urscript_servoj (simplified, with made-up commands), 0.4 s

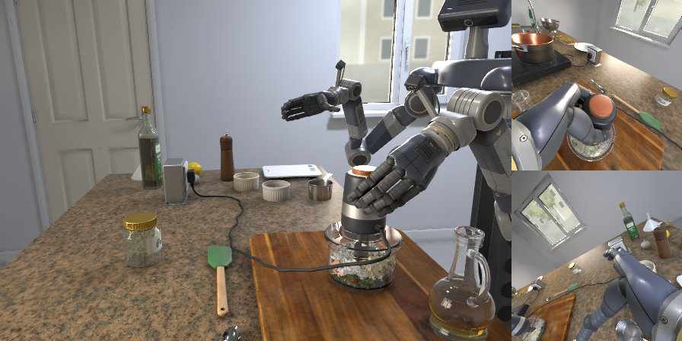R joints 32 50 -38 119 43 -74 88, 518 -52 275, 29 89 -34, 95 -31 0, 96, tips 15 -36 106, 21 130 107, 4 130 108, -12 131 105, -30 124 85. L joints 66 56 -27 90 42 -82 53, 542 515 196, 61 -38 -70, -53 -85 0, 68, tips 15 -8 125, 21 -93 128, 4 -88 126, -12 -90 122, -28 -92 108. Torso joints 569. Camera 777 1154 403, -7 -97 -25, -100 8 -2
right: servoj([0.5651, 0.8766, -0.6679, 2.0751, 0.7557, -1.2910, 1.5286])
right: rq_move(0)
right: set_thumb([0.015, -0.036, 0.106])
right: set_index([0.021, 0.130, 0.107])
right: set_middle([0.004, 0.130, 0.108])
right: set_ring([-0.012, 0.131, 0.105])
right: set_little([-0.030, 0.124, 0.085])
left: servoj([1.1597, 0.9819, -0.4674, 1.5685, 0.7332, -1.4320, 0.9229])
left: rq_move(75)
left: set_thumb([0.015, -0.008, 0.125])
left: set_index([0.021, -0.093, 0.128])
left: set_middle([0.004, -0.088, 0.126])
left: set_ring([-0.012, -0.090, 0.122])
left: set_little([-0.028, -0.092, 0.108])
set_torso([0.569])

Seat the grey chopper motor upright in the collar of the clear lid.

right: set_index([0.021, 0.129, 0.107])
right: set_ring([-0.012, 0.131, 0.104])
right: set_little([-0.030, 0.125, 0.084])
left: servoj([1.1602, 0.9811, -0.4690, 1.5709, 0.7307, -1.4314, 0.9210])
left: rq_move(59)
left: set_thumb([0.015, -0.003, 0.125])
left: set_index([0.021, -0.095, 0.128])
left: set_middle([0.004, -0.093, 0.126])
left: set_ring([-0.012, -0.095, 0.122])
left: set_little([-0.028, -0.096, 0.107])
